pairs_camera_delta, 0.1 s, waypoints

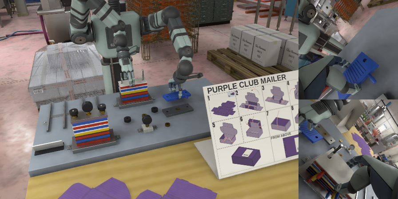R -93 -89 1234, 5 87 50, 27 47 -84, 59, tips 13 4 104, 20 75 105, 5 75 105, -8 36 47. L 138 -28 1267, 5 87 49, 40 43 -81, 52, tips 12 -6 104, 20 -70 105, 6 -71 105, -8 -34 49. Base. Camera 648, -4 -87 -49

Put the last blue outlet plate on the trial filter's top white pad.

R: position x=+0 y=-2 z=-1 rotation rx=-0.6 ry=-0.6 rz=-0.3 grip=+7 thumb thumb_x=+0 thumb_y=-4 thumb_z=+0 index index_x=+0 index_y=+5 index_z=+0 middle middle_x=+0 middle_y=+5 middle_z=+0 ring ring_x=+0 ring_y=+0 ring_z=+0 | L: position x=-30 y=-72 z=-39 rotation rx=-0.5 ry=-18.5 rz=-10.6 grip=-15 thumb thumb_x=+2 thumb_y=-18 thumb_z=-1 index index_x=-1 index_y=+9 index_z=-1 middle middle_x=+0 middle_y=+8 middle_z=-2 ring ring_x=+0 ring_y=+0 ring_z=+0 | base forward=+0 left=+0 turn_left=+0.0
